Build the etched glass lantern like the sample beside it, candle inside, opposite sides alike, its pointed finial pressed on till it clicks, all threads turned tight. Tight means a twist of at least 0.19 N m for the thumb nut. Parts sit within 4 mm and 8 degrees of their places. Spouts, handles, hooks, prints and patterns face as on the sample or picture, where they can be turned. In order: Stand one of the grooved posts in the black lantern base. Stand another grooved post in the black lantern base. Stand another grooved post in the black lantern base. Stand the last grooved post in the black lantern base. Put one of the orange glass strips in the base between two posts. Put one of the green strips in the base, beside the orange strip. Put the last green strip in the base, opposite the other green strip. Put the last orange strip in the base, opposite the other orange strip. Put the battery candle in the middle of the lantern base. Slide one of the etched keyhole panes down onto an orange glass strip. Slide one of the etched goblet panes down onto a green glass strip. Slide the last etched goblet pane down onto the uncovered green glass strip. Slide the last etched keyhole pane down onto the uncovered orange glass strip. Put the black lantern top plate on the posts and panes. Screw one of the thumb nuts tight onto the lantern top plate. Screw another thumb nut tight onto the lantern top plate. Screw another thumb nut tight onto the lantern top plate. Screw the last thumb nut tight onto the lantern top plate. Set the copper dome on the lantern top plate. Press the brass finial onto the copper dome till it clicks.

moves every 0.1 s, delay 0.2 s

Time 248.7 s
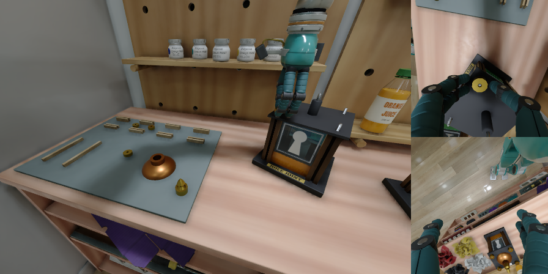C532 R586484197500600500429500571126t500425646i512574647m488574647e588439124 L545533338501600501499499600034t500526645i512475647m488475646e471473331 E545532

L500500500500446500500t500499500i500503499m500501500
L500500500500447500500t500496500i500506499m500504500
L500500500500447500500i500506500
L500500500500456499500t500496500m500504500
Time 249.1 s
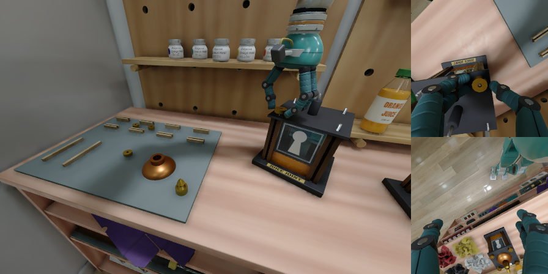C532 R586484197500600500429500571126t500425646i512574647m488574647e588439124 L545533338500600502428499570033t500526645i512476647m488476646e471474330 E545532

L500501499500470499500t500496500i500504500m500504500
L500501500499486500500t500501500i500505500m500504500
L500501500499498500500t500501500i500505500m500504500
L501500500500513500500i500505500m500504500
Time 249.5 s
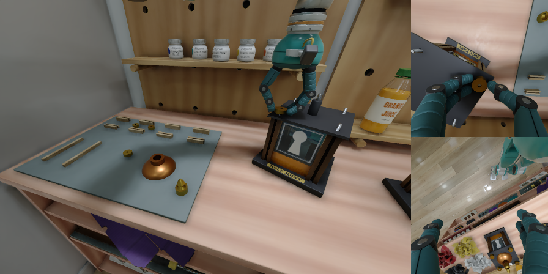C532 R586484197500600500429500571126t500425646i512574647m488574647e588439124 L545533338501600502402500521023t500522645i512482647m488481646e471475330 E545532

L500500500500527500500i500499500m500504500
L500500500500540500500m500504500
L499500500500549500500m500502500
L499500500500554500500t500495499i500506498m500502499
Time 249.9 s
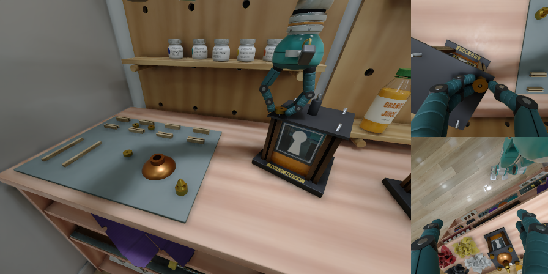C532 R586484197500600500429500571126t500425646i512574647m488574647e587439124 L546533338501600501411500546022t500523645i512484647m488485646e471475330 E545532

L499500499500556500500t500490497i500510497m500506497
L499500499501556500500t500485494i500514495m500511495
L500500500501556500500t500485494
L500499500500556500500i500512496m500511496
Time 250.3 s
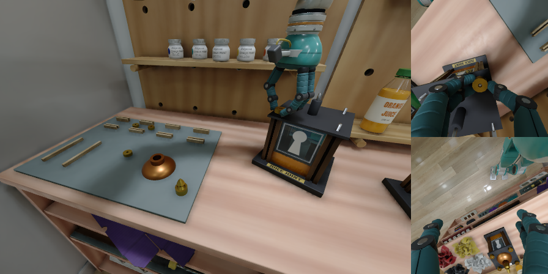C532 R586484197500600499429500571126t500425646i512574647m488574647e587439124 L545533338501600501470499595018t500521645i512486646m488486646e471474331 E545532

L500499500500556500500
L500499500500556500500t500489496i500510496m500508497
L500499500500556500500t500490497i500509497m500507498
L500499500500556500500
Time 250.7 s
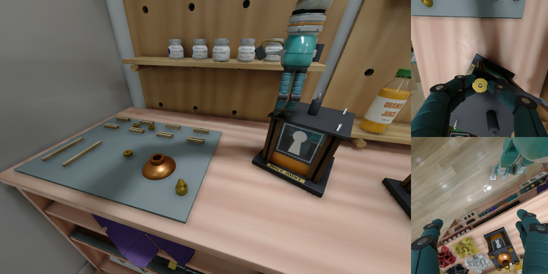C532 R586484197500600500429500571126t500425646i512574647m488574647e588439124 L545533338501600501550499587016t500520645i512486646m488487646e471473331 E545532

L501499500501556500500t500490497
L501500500501556500500
L501500500500556500500m500508497
L501499500499556500500t500489496i500511496m500509497
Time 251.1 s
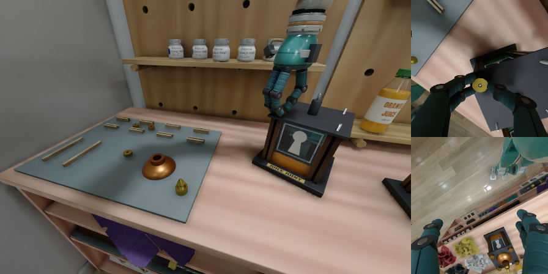C532 R586484197500600500429500571126t500425646i512574647m488574647e588439124 L545533338500600501597500522017t500520645i512486647m488486646e471473331 E545532

L501500499500556500500t500487495i500512495m500511496
L501500499500556500500t500486495i500513495
L501499499500556500500
L501499499500556500500
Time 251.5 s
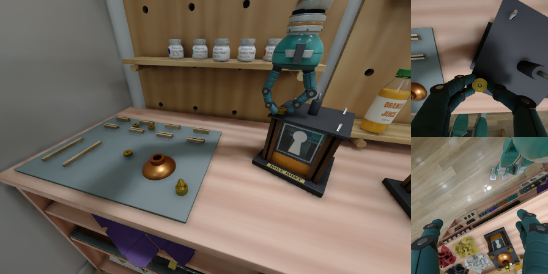C532 R586484197500600500429500571126t500425646i512574647m488574647e588439124 L545533338500600502583501444016t500520645i512486647m488486646e471472331 E545532

L501499499500556500500
L501499499499556500500
L500499499499556500500
L500499499500556500500
